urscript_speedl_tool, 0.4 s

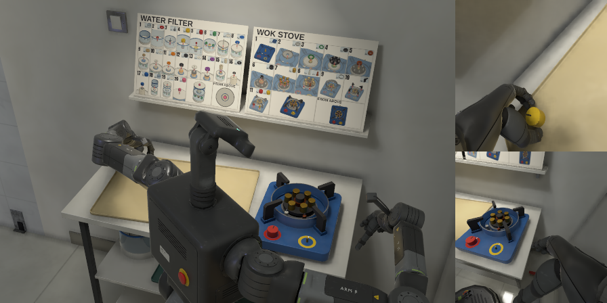R 409 1108 1199, -49 87 9, 36 11 92, 96, tips 15 -12 123, 21 106 124, 4 106 125, -13 107 122, -28 104 102. L -343 1280 1839, 0 100 0, -51 0 -86, 47, tips 15 -15 124, 24 -78 125, 6 -78 125, -10 -40 66, -21 -39 59. Base. Camera 1309, 0 56 83, 100 0 0

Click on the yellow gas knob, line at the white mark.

speedl(in_tool([0.000, 0.000, 0.000, 0.00, 0.00, 0.00]), a=5) # right
rq_move(0) # right
set_thumb([0.000, 0.000, 0.000]) # right
set_index([0.000, 0.000, 0.000]) # right
set_middle([0.000, 0.000, 0.000]) # right
set_ring([0.000, 0.000, 0.000]) # right
set_little([0.000, 0.000, 0.000]) # right
speedl(in_tool([-0.001, 0.001, 0.001, 0.00, 0.00, 0.00]), a=5) # left
rq_move(211) # left
set_thumb([0.000, -0.024, -0.001]) # left
set_index([0.000, 0.025, -0.001]) # left
set_middle([0.000, 0.026, -0.002]) # left
set_ring([0.000, 0.000, 0.000]) # left
set_little([0.000, 0.000, 0.000]) # left
set_base([0.000, 0.000, 0.000])
